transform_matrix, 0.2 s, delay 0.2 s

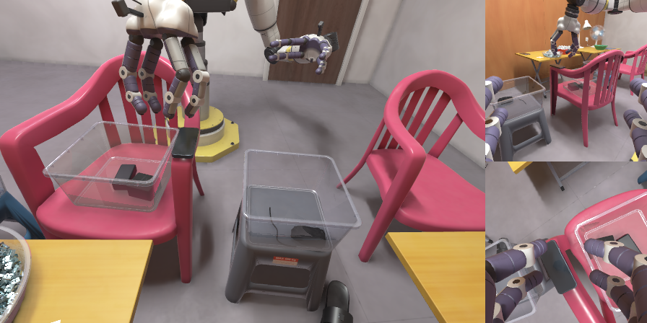R 635 -572 611, 25 -25 -94, -94 -28 -17, 59, tips 29 -42 235, 29 42 234, -29 54 235, -29 -54 234. L 563 116 623, 6 -100 -7, -100 -6 0, 202, tips 29 117 235, 29 -117 234, -29 -117 234, -29 117 234. Camera 1132 -853 869, -51 61 -60, 73 68 8
right matrix: 0.222 -0.944 0.246 0.635 -0.925 -0.283 -0.254 -0.572 0.309 -0.172 -0.935 0.611; gripper: 0.059; thumb: 0.029 -0.042 0.235; index: 0.029 0.042 0.234; middle: -0.029 0.054 0.235; ring: -0.029 -0.054 0.234
left matrix: 0.003 -0.998 0.064 0.563 -0.069 -0.064 -0.996 0.116 0.998 -0.001 -0.069 0.623; gripper: 0.202; thumb: 0.029 0.117 0.235; index: 0.029 -0.117 0.234; middle: -0.029 -0.117 0.234; ring: -0.029 0.117 0.234

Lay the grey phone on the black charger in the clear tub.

right matrix: 0.457 -0.838 0.298 0.661 -0.787 -0.537 -0.303 -0.562 0.414 -0.096 -0.905 0.610; thumb: 0.029 -0.043 0.235
left matrix: 0.003 -0.998 0.065 0.563 -0.068 -0.065 -0.996 0.116 0.998 -0.001 -0.068 0.623
